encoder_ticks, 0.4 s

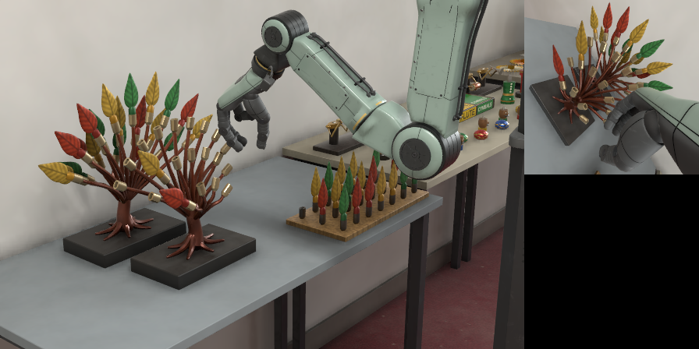R joints 5 -2 130 -8 -95 -17, 498 -66 259, -9 -28 -96, 99 5 -11, 27, tips 19 33 148, 31 79 149, 8 80 149, -13 48 80. Torso joints 751. Camera -334 1429 780, 45 -83 -33, -88 -47 -1
2103,2029,3522,1952,970,1853,27,19,33,148,31,79,149,8,80,149,-13,48,80,751

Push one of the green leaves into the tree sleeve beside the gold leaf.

2312,1980,3498,2096,1014,1741,27,19,34,148,31,79,149,8,80,149,-13,48,80,751
